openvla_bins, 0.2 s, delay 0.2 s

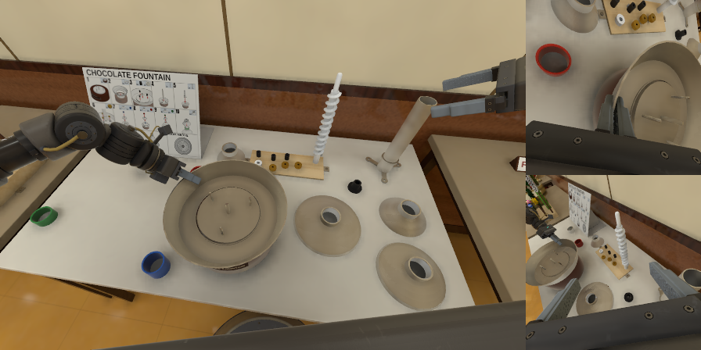R 366 -157 446, -66 -2 75, 59 -63 50, 110. L -197 13 644, 59 40 70, 70 19 -69, 3. Base. Camera 641, 0 -62 -78

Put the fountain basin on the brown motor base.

128 128 128 128 128 128 255 128 129 128 128 128 128 61 128 128 128
